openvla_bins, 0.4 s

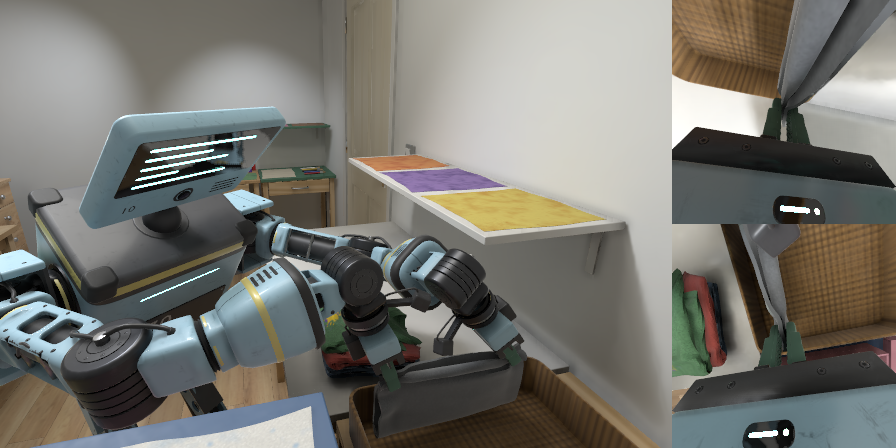R 89 252 621, 32 86 39, 24 32 -92, 9. L 306 231 673, 59 70 40, -23 -32 92, 9. Base. Camera 598, -1 -95 -33

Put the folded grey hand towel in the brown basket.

130 138 125 132 126 132 12 130 139 124 132 126 133 13 128 128 128
